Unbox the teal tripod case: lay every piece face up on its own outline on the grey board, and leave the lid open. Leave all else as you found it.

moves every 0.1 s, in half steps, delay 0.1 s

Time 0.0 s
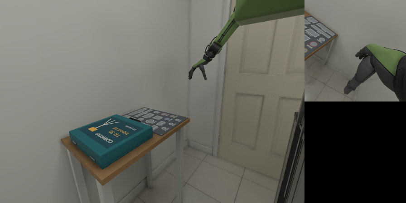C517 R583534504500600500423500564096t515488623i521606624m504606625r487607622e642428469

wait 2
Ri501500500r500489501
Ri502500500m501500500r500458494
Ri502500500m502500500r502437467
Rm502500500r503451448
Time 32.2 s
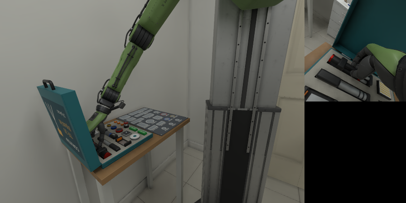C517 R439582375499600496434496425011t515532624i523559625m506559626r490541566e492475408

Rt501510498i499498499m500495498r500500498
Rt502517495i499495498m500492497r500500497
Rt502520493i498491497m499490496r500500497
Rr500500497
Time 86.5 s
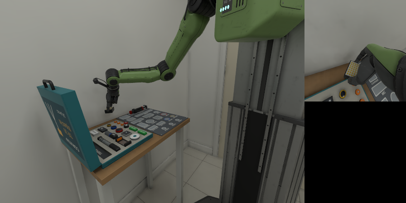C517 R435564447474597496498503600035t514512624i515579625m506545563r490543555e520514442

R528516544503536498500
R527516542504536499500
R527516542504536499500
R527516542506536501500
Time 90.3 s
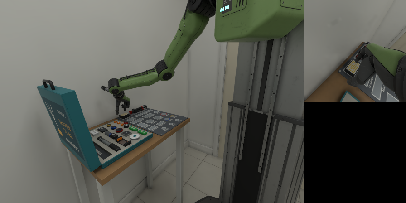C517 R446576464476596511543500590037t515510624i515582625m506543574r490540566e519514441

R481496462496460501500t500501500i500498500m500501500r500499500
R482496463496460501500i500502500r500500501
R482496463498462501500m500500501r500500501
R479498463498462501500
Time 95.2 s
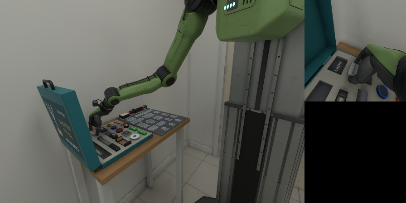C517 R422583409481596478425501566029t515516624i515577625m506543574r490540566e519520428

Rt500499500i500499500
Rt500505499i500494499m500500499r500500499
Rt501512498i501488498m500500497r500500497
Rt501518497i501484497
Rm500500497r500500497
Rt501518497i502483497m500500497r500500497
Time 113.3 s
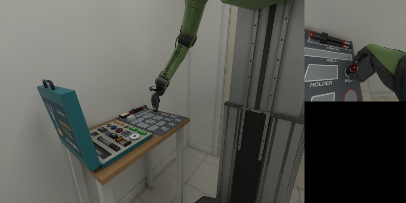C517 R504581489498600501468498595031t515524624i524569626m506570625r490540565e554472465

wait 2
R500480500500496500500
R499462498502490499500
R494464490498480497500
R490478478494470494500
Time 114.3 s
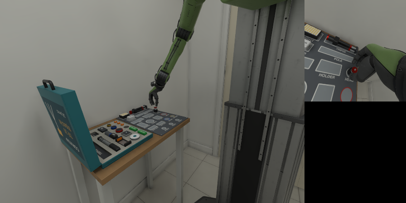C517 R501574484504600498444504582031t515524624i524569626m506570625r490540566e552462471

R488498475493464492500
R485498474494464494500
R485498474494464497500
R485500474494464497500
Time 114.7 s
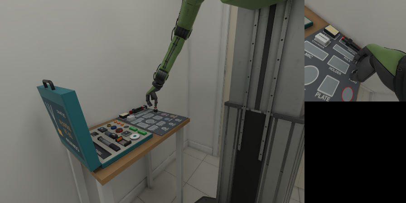C517 R499573478511599495424511564031t515524624i524569626m506570625r490540566e550459472

R486500476496464498500
R485500474495464499500
R487498473496464500500
R487498473496464500500
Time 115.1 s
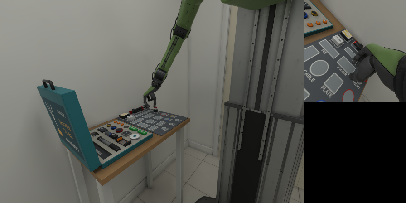C517 R496573473514599495410515542031t515524624i524569626m506570625r490540566e548459473

R487500473495464503500
R487500473496464505500
R488500475496464505500
R488500475497464506500
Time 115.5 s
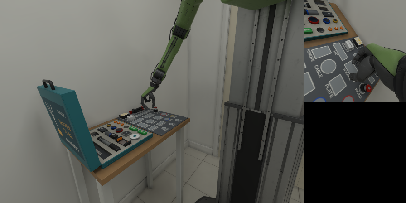C517 R493573467514599496402515516031t515524624i524569626m506570625r490540566e547459472

R488500475498464508500
R489500472497464511500
R488500470497468511500
R489500472499474510500
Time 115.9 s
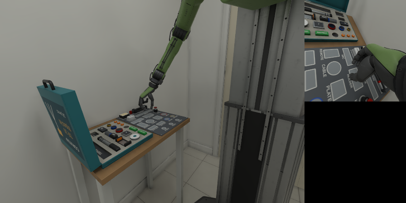C517 R490573462509599497401509489031t515524624i524569626m506570625r490540566e547461471

R492500482500486507500
hold
hold
R500500500500500500500
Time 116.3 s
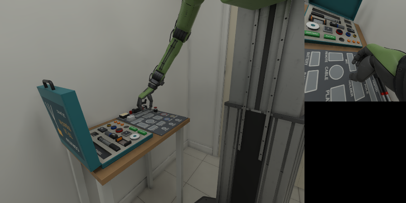C517 R488573458505600497403504477031t515524624i524569626m506570625r490540566e548463470

hold
B500500506
B500500518
B500500533
B500500545
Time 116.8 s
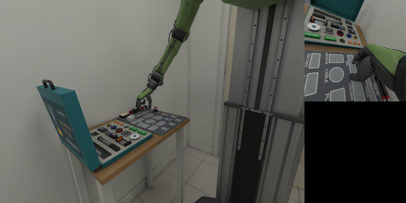C517 R485573455505600497404504474031t515524624i524569626m506570625r490540566e546463470

R498498496 B500500556
B500500564
B500500571
B500500576
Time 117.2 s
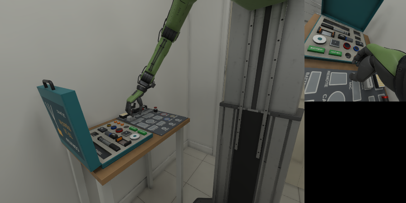C517 R472573436505600498409504458031t515524624i524569626m506570625r490540566e530463462

R499500498 B500500578
B500500578
B500500575
B500500570
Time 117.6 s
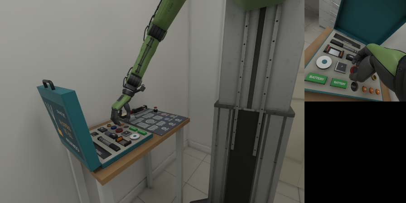C517 R459573408506600499421504439031t515524624i524569626m506570625r490540566e510463447

B500500563
B500500553
R502500502 B500500543
B500500530
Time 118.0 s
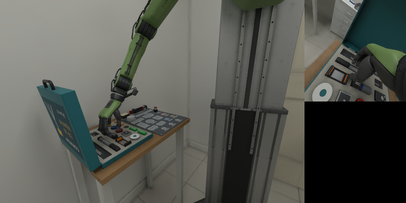C517 R454573385506600500433504426031t515524624i524569626m506570625r490540566e497463431

B500500517
R500500504
hold
hold
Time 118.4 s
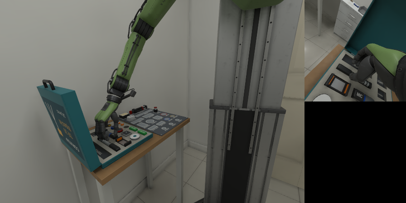C517 R453573379506600501437504423031t515524624i524569626m506570625r490540566e493463425

hold
R500500498
hold
hold
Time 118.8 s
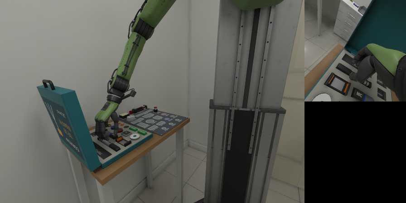C517 R453573380506600501437504423031t515524624i524569626m506570625r490540566e493463426

R501514496499502504500
R501528492499504508500
R503536494499504508500
R503536496499504506500
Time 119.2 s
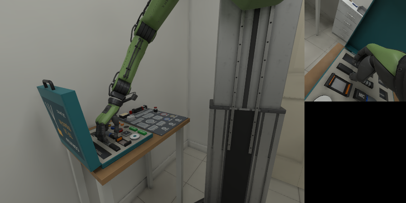C517 R453577379503600500435502424031t515524624i524569626m506570625r490540566e496467425

R502528498499504504500
R500518498499502504500
R500512500
R500508500
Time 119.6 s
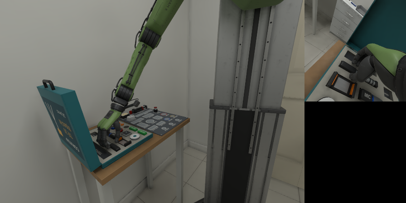C517 R454582379499600500434499425031t515524624i524569626m506570625r490540566e501474423

hold
hold
Rt500504500i500495500m500496500
Rt500505500i500494500m500495500
Ri500494500m500495500
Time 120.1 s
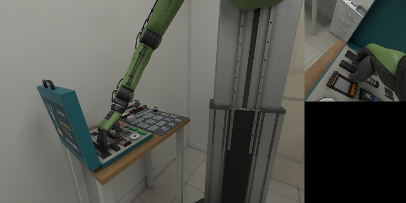C517 R454583379499600499434499425029t515525624i524568626m506569625r490540566e501475422

Rt500504500i500494500m500495500
Rt500504500i500494500m500495500
Rt500499500i499499500m500495500
Rt501505499i499496499m500498499
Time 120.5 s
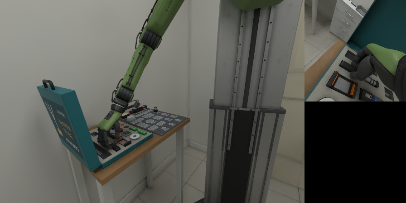C517 R453583379499600499434499425019t515528625i524562626m506563626r490540566e501475422

Rt502515496i498492497m500495497r500501498
Rt502524492i498488496m500491496r500500497
Rt502525491i498487495m500490495r500500497
Rt502525491i498486495m499489495r500500497
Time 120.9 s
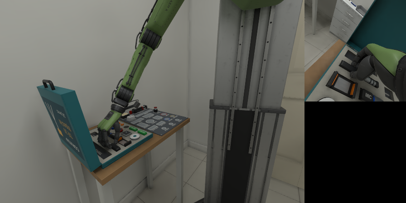C517 R454583379499600500434499425017t515530624i524561626m506562625r490541564e501475422

Rr500500497
Rr500500497
Rr500500497
hold
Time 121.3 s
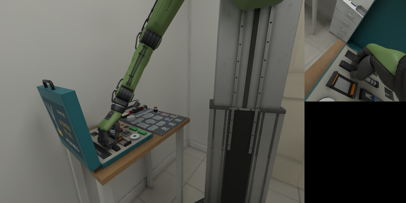C517 R453583379499600499434499425016t515530624i524561626m506562625r490540560e501475422

Rr500501498
R500498500
R500494500
R500490500500500498500r500501499
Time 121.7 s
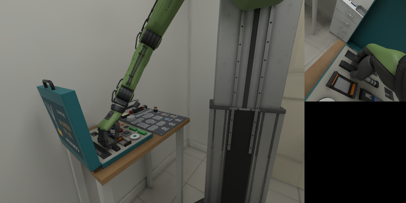C517 R453583379499600499434499425016t515530624i524561626m506562625r490541557e501475422

R500486500
R500476500501498496500
R498466498501502494500r500501499
R491464495503512492500
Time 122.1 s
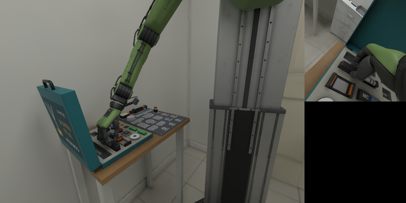C517 R453579379502600500434501425016t514530624i524561626m506562625r490542557e499472424

R483466488505524493500
R478476483504530497500
R474484480504534501500
R472488480504534503500
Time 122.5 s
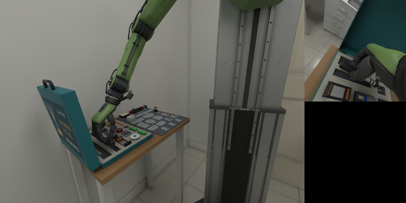C517 R450573376506600502422506438016t514530624i524561626m506562625r490543556e493465424

R471490478501534504500
R471494478501534506500
R473494478499534506500
R472494480499530506500
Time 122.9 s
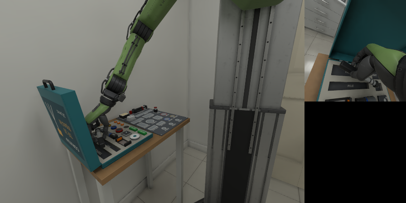C517 R444572372504600502409504460016t514530624i524561626m506562625r490543556e492467422

R472494480499526506500
R482496485499516504500
hold
R498500500
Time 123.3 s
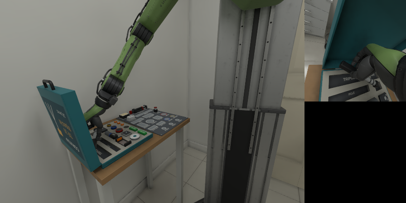C517 R439571369501600501403501474016t514530624i524561626m506562625r490543556e492470419

hold
hold
B500500494
B500500484
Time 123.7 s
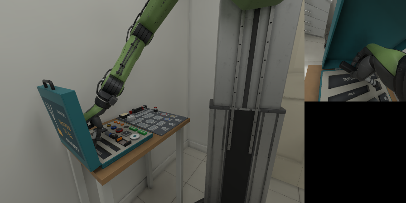C517 R439571369500600501403501474016t514530624i524561626m506562625r490543556e492471419

B500500471
R502500504 B500500460
B500500450
B500500442
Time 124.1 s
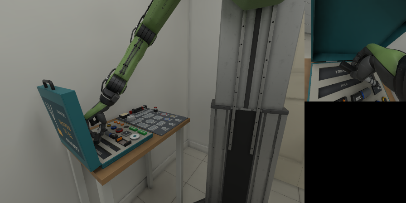C517 R440571382501600501401501483016t514530624i524561626m506562625r490543556e496471425

B500500434
R500498500 B500500428
R500498502 B500500423
B500500420
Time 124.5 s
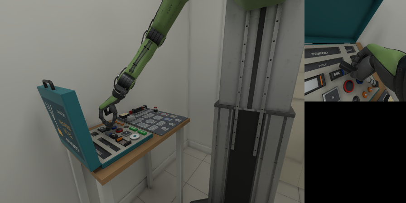C517 R446571411501600501400501503016t514530624i524561626m506562625r490543556e509470442

B500500419
B500500420
B500500422
B500500425
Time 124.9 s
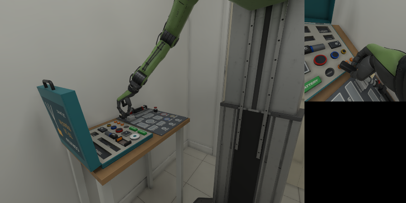C517 R460571444501600500403501526016t514530624i524561626m506562625r490543556e528470458

B500500431
B500500439
B500500448
B500500457
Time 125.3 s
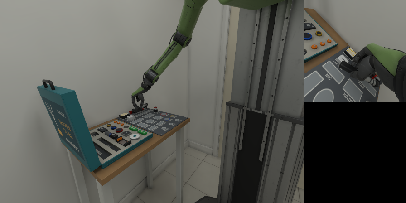C517 R477571467501600500410501544016t514530624i524561626m506562625r490543556e548470468

R498498497 B500500468
B500500479
hold
R499500496
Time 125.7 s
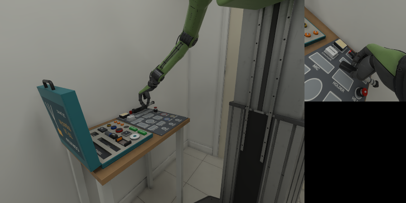C517 R486571476501600500415501552016t514530624i524561626m506562625r490543556e558470472

hold
hold
hold
hold
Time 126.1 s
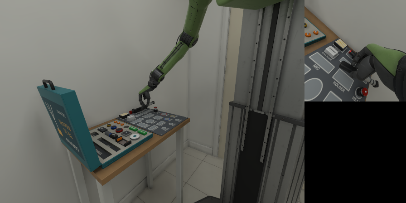C517 R486571475501600500415501552016t514530624i524561626m506562625r490543556e559471471

R483500511503504503500
R466504522504510505500
R453522530505520506500
R451540532502524506500
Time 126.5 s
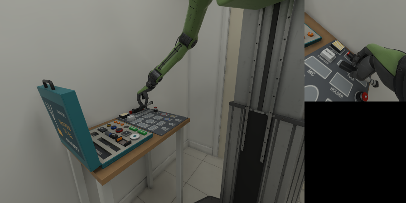C517 R481572478499600502417498556016t514530624i524561626m506562625r490543556e557473470

R467550519500520503500
R488546507499514498500
R498532501
R500518500
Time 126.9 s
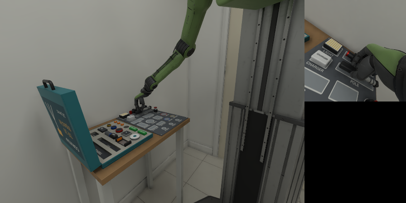C517 R476582482498600502426497567016t514530624i524561626m506562625r490543556e551484460

R498510501
R498508501500500500500t502518494i498489496m500492497
Rt501506498i499496499m500497499
Rt500499500i500501500m500501500
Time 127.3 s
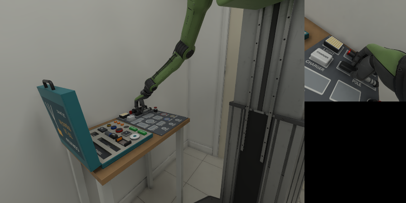C517 R476584482498600501425498567017t514530624i524561626m506562625r490543556e549487457

Rt500498500i500502500m500502500
Rt500498500i500504500m500503500
Rt500497500i500504500m500504500
Rt501496500i500506500m500505500r500498504
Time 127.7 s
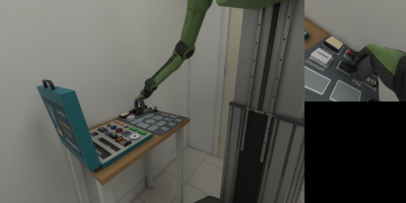C517 R476584482498600502425498567023t514527624i524564626m506565625r490543556e549487457

Rt501498500r500499505
Rr500499506
Rr500499506
hold
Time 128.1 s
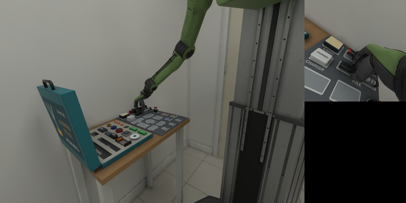C517 R476584482498600502425498567030t515524624i524569626m506569625r490541562e549487457

Rr500499503
hold
hold
R502480499501498502500
R503462500503492503500
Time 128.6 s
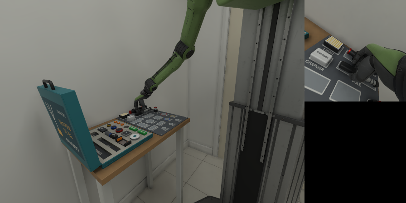C517 R476584482498600502425498567030t515524624i524570626m506569625r490540566e549487457

R507456499503482503500
R514462499503472500500t500498500i500502499m500503500
R527472499502466499500
R536482500500464497500t500498500i500502500
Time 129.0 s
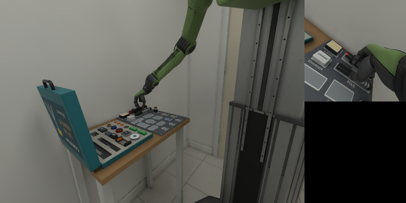C517 R477576482497600503418496557031t515524624i524570626m506570625r490540566e554479465

R540490499501464494500
R540494499501466494500
R541498500501466494500
R542498502499464496500
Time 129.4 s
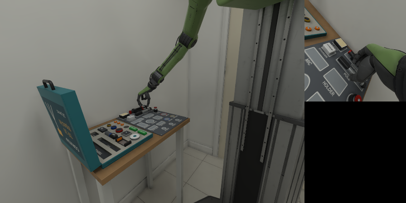C517 R485573482500600503406498534035t515522624i524572626m506572625r490540566e557471471

R544498501499464496500
R544498501499464496500
R544500501500466497500
R544500501500466497500
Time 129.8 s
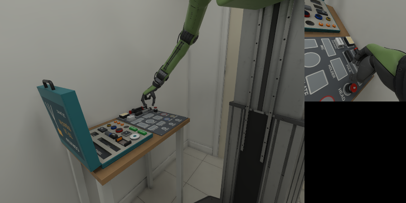C517 R494573482502600503400502508035t515522624i524572626m506572625r490540566e560466474

R544498501502468499500
R541498500502474499500
R526498500502484499500
hold
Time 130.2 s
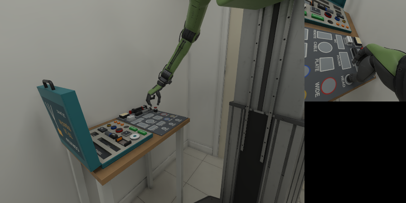C517 R503573482502600505401503485035t515522624i524572626m506572625r490540566e563463476

R502498499
hold
hold
R500500500 B500500506
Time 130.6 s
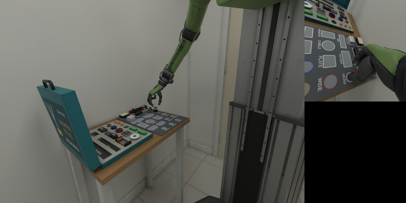C517 R504573482503600505402504483035t515522624i524572626m506572625r490540566e563463476

B500500517
B500500531
R498498497 B500500543
R496498495 B500500553
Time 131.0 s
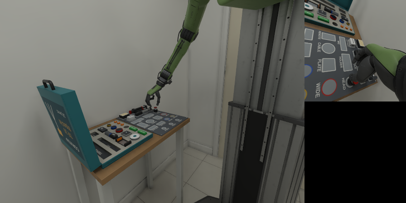C517 R499573479502600505402503478035t515522624i524572626m506572625r490540566e558463475

B500500562
B500500569
B500500575
B500500578
